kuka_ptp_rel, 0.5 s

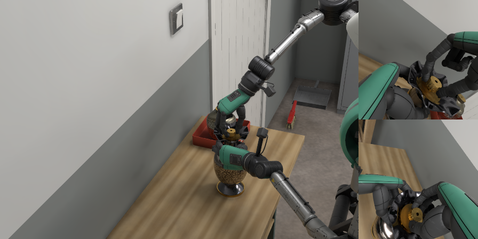R joints 114 42 -122 113 74 -35 39, 476 -49 234, -1 1 -100, 74 67 0, 19, tips 15 29 124, 24 63 125, 6 62 126, -10 43 56, -22 42 51. L joints 4 19 -36 112 -5 -26 99, 476 -45 188, 34 -89 -31, -94 -35 -1, 39, tips 15 -19 124, 24 -71 125, 8 -74 125, -10 -43 56, -22 -42 51. Torso joints 302. Base. Camera 37 1178 1094, 38 -76 -53, -90 -42 -5

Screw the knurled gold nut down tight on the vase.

R: PTP_REL {A1 -5.59, A2 -11.01, A3 8.68, A4 0.30, A5 -12.21, A6 -38.16, A7 57.38}
R: GRIP(4.0)
R: SET_thumb({thumb_x -0.1, thumb_y 1.0, thumb_z -0.5})
R: SET_middle({middle_x 0.2, middle_y -1.2, middle_z 0.3})
L: PTP_REL {A1 0.28, A2 0.23, A3 0.02, A4 0.69, A5 0.29, A6 -0.64, A7 0.00}
L: GRIP(23.9)
SET_torso({t1 -3.9})
